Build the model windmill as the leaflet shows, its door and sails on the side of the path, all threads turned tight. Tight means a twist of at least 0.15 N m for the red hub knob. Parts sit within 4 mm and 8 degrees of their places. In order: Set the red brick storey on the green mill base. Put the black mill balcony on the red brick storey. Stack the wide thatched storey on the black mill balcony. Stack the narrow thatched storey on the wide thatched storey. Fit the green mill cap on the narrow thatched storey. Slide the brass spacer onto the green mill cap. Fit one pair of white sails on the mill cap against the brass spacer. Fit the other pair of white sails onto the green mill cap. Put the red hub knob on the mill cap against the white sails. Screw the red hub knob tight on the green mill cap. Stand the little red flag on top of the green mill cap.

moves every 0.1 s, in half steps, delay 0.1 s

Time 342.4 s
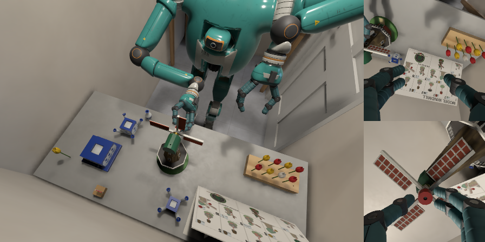C562 R501656328467491406546585476031t500475645i512523647m488523647e453647412 L562624331487584447599509489063t500541645i512460647m488460647e639554379

R501500499533508595500e504444469
R501498499533510595500
R501500499533510592500
R503502500533508592500e515444469
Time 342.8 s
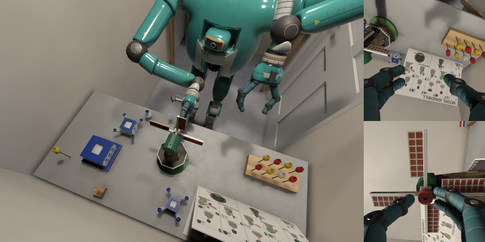C562 R501656328467491406476597499031t500475645i512523647m488523647e454635405 L562624331487584447599509489063t500541645i512460647m488460647e639554379

R503500500535508593500
R501500499533510595500
R501500499532510593500
R503500500531508586500
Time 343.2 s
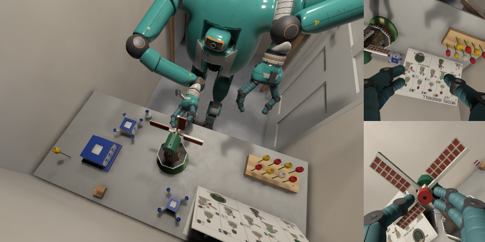C562 R501657328467491406420555523031t500475645i512523647m488523647e459622399 L562624331487584447599509489063t500541645i512460647m488460647e639554379

R500500500521506555500
hold
R500502500501500501500
hold
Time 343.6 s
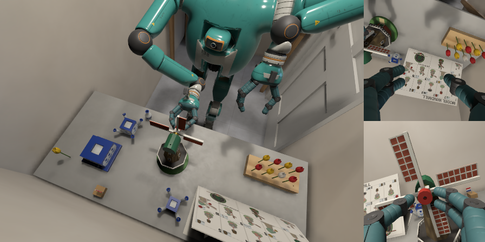C562 R502657328467492406408523530031t500475645i512523647m488523647e461618397 L562624331487584447599509489063t500541645i512460647m488460647e639554379

Rt500504500i500495500m500496500
R500498497501500499500t500505500m500495500
R500498492t500505500i500494500m500495500
R499500493500500497500t500505500i500494500m500495500
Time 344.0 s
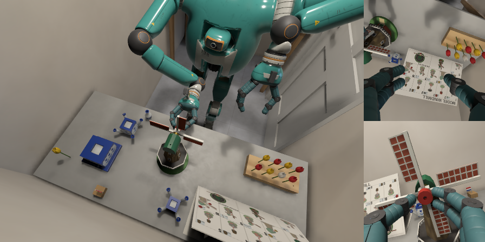C562 R501656327467492406408524530021t500480645i512518647m488519647e461618397 L562624331487584447599509489063t500541645i512460647m488460647e639554379

R500500497499498493500t500505500i500494500m500495500
R500500500497498491500t500502500i500499500m500495500
R500500500496500490500t500503499i500497499m500498499
R500500500494500481500t500508497i500493497m500495498
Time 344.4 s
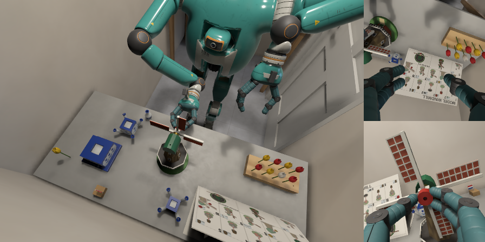C562 R501656327467493406409530529018t500481646i512516647m488517647e461619398 L562624331487584447599509489063t500541645i512460647m488460647e639554379

R500500500490498471500t500513495i500490496m500492497
R500498500486496453500m500491497
R499498499481494436500t500512495i500489496m500491497e480528516
R499498499478496430500t500512495
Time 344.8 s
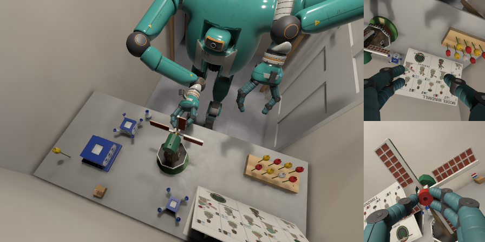C562 R501656327467495406429567521015t500483645i512516646m488516646e457624400 L562624331487584447599509489063t500541645i512460647m488460647e639554379

R499498499478496430500m500491497
R500498500477496428500
R497498500474496428500
R497500500474496428500
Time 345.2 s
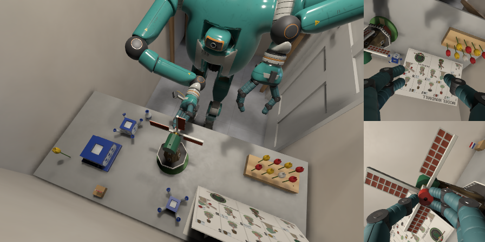C562 R501656327467496406474596505015t500483645i512516646m488516646e454633405 L562624331487584447599509489063t500541645i512460647m488460647e639554379

R499500501476496430500e492540521
R500500500474496428500t500513495i500489496
R500502500473496427500
R500502500474496428500
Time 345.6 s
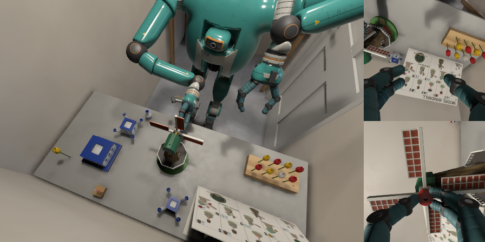C562 R501656327467496406522597488015t500483645i512515646m488516646e452643410 L562624331487584447599509489063t500541645i512460647m488460647e639554379

R499502499474496425500i500488496m500490496e502542523
R499502501473496424500
R499502501473496424500
R500502500473496424500
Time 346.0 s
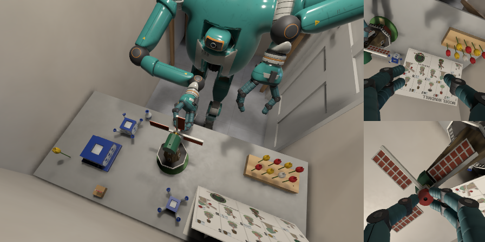C562 R500656327467496406570566473015t500483645i512515647m488516646e453653416 L562624331487584447599509489063t500541645i512460647m488460647e639554379

R500502500473496421500e512542524
R500502500472496420500
R501502499472496420500t500511495i500490496m500492497
R501502499472496417500t500509497i500492497m500494498e523542528
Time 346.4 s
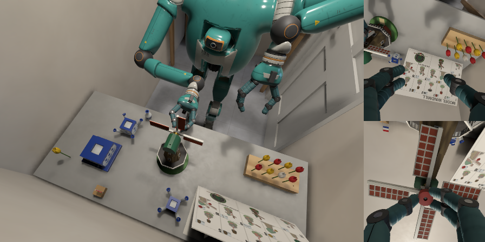C562 R501656327467496406594500467015t500483645i512515647m488516646e457663422 L562624331487584447599509489063t500541645i512460647m488460647e639554379

R500502500471496415500t500510496i500491497m500493498
R500502500469496414500t500510497i500492497m500494498
R501504499469496411500e532542528
R501502499468496410500t500511496i500491497m500492497
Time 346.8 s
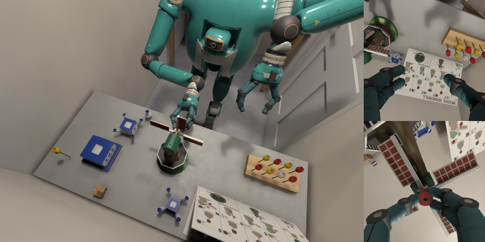C562 R501656327467496406573435478016t500483645i512515647m488516646e463673428 L562624331487584447599509489063t500541645i512460647m488460647e639554379

R501502499468496410500t500510496m500493498
R501502499468496407500t500512495i500490496m500492497e543538528
R501502499467496405500t500513495i500489496m500491497
R501502499467496405500m500490497e548532529
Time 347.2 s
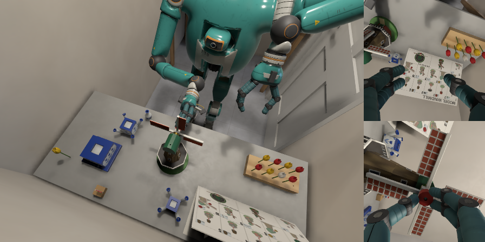C562 R501657327467496406521402497015t500483645i512515647m488516646e473681435 L562624331487584447599509489063t500541645i512460647m488460647e639555379

R501500499468496407500
R501500499469496411500e551524526
R501502499469496414500
R501500499471496415500e553518522
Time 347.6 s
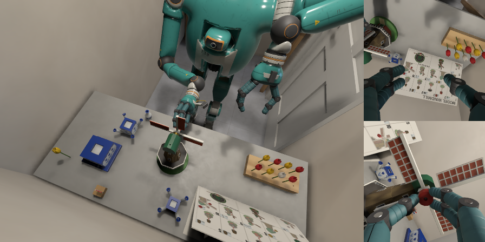C562 R501656327467496406448417522015t500484645i512515647m488516646e484687441 L562624331487584447599509489063t500541645i512460647m488460647e639554379

R503500497473496418500
R503500497473496421500e552510517
R501502499473498421500
R501500499474498425500e553506516
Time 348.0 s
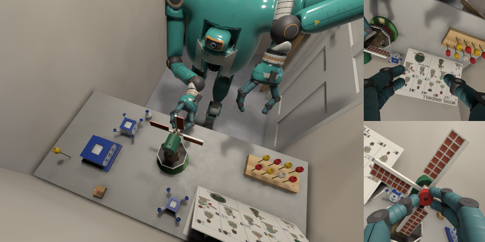C562 R501656327467496406412466533015t500484645i512515647m488516647e496689445 L562624331487584447599509489063t500541645i512460647m488460647e639554379

R501500499476496433500
R501502499485498457500
hold
hold
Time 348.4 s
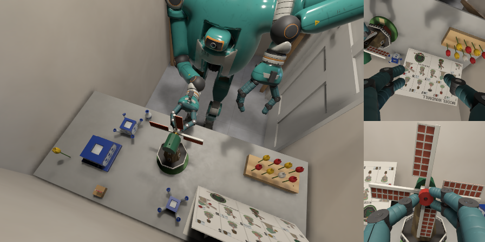C562 R501656327467495406406492534015t500484645i512515647m488516647e503690447 L562624331487584447599509489063t500541645i512460647m488460647e639554379

hold
R503500500503498506500t500507497i500494498m500495498
R503500503507500513500t500501500i500499500m500500501
R503502506509500530500t500498500i500501500m500502500
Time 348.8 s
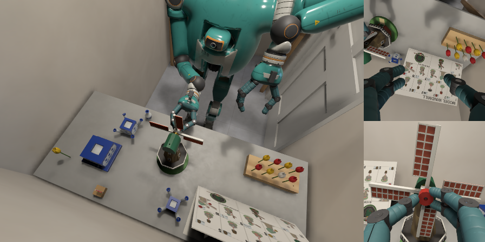C562 R501656327467496406407487534016t500483645i512516647m488516647e502690447 L562624331487584447599509489063t500541645i512460647m488460647e639554379

R504504507514502550500t500497500i500502500m500503500e459500497
R503504506521504573500t500496499i500503499m500503499e442496488
R500502503528506592500t500494500i500506499m500506499
R500504500532506602500i500506499e434488479
